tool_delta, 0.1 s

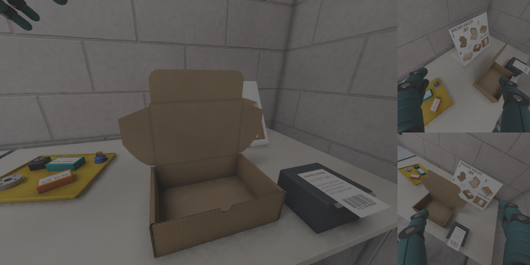R 220 -161 200, -39 59 71, 69 -32 65, 126, tips 0 -75 146, 12 74 147, -12 74 147. L -245 -102 273, 42 64 64, 84 -1 -54, 126, tips 0 75 145, 12 -74 147, -12 -74 147. Base. Camera 280, 0 35 94, 100 0 0

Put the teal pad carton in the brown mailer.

R500500501500500500500i500500500m500500500 L500500500500500500500 B500500500
